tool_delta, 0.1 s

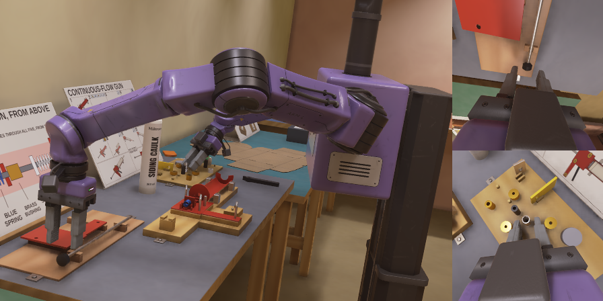R -69 468 1877, -49 73 -47, -69 0 73, 29. L -259 430 1043, 0 100 0, 96 0 -28, 41. Base. Camera 492, 2 21 98, 99 -12 0

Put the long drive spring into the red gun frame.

R500500500500500500483 L500500500 B500500500
